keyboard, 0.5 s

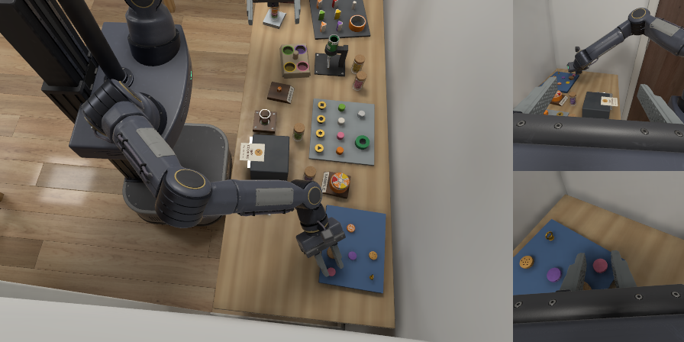R 181 977 129, 36 63 -69, -89 0 -46, 34. L 33 724 726, 0 7 -100, -100 2 0, 110. Base. Camera 1033, -2 92 38, 100 2 0

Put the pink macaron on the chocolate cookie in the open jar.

R> d2 f15 s4
